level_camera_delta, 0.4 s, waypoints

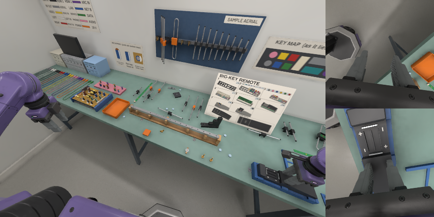R 569 605 156, 0 100 0, 42 0 91, 30. L -454 430 323, 0 100 0, -10 0 100, 50. Base. Head 14 46. Camera 1521, 0 72 70, 100 0 0

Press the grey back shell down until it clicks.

R501518499500500500501 L501500500 B500500500
